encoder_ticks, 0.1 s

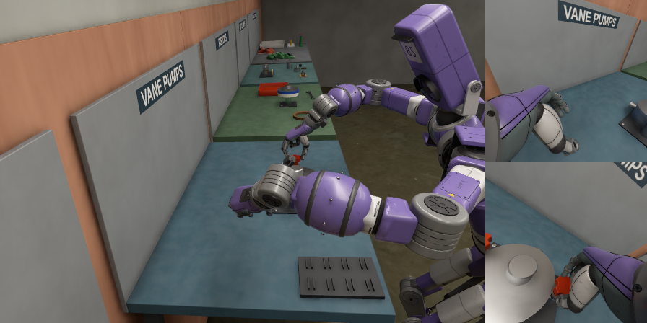R joints 127 51 -93 110 -116 69 -121, 570 -162 117, 0 0 -100, 100 10 0, 32, tips 15 23 124, 24 70 125, 5 70 125, -10 41 58. L joints 125 73 -85 79 -60 60 -172, 575 346 193, -5 -57 -82, -100 9 0, 53, tips 15 -13 124, 24 -81 126, 6 -81 125, -10 -40 66. Torso joints 372. Base. Camera 326 1105 698, 31 -85 -42, -95 -31 -6
3495,2631,990,3297,728,2837,666,32,15,23,124,24,70,125,5,70,125,-10,41,58,3472,2875,1083,2946,1368,2736,87,53,15,-13,124,24,-81,126,6,-81,125,-10,-40,66,372,0,0,2048

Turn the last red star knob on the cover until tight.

3525,2561,963,3297,681,2999,952,18,19,63,107,21,48,118,5,49,117,-10,42,57,3478,2874,1086,2945,1366,2741,90,53,15,-13,124,24,-81,126,6,-81,126,-10,-41,65,368,0,0,2048
